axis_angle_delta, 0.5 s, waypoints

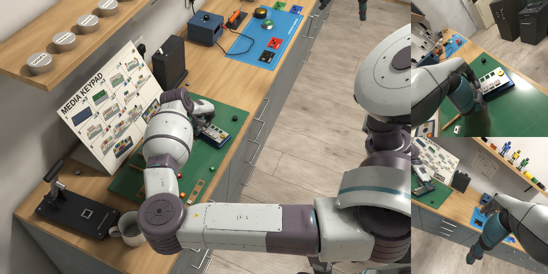R 327 -561 405, 0 0 -100, 100 -9 0, 119, tips 21 -14 152, 30 130 154, 6 130 155. L 663 -138 43, 0 0 -100, 21 98 0, 1, tips 24 -41 134, 27 -71 136, 9 -55 81. Camera 262 696 1097, 27 -58 -77, -90 -43 1

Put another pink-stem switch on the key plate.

right position: 0.0 0.0 0.1; rotation: -0.63 0.77 -0.09 0.3; thumb: 0.0 0.0 0.0; middle: 0.0 0.0 0.0
left position: 0.0 0.0 -0.3; rotation: -0.21 -0.45 0.87 0.2; gripper: 0.0; thumb: 0.0 0.0 0.0; index: 0.0 0.0 0.0; middle: 0.0 0.0 0.0
